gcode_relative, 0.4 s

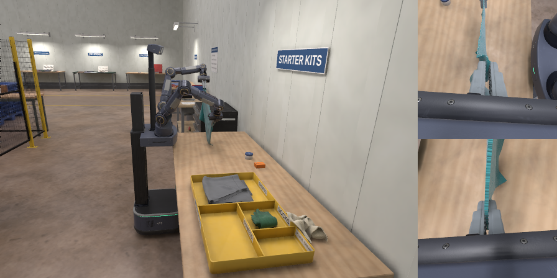R 466 -190 1060, -13 57 -81, 97 22 -1, 3. L 443 158 1322, 0 -66 -75, -100 0 0, 6. Base. Camera 85 -2273 1594, 16 94 -30, 99 -16 2

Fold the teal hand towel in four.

T1 G91 G1 X-3.3 Y-14.5 Z36.5 A-6.5 B-1.7 C-3.4 S0.0
T2 G91 G1 X2.5 Y24.1 Z-23.5 A1.6 B0.0 C0.0 S6.9
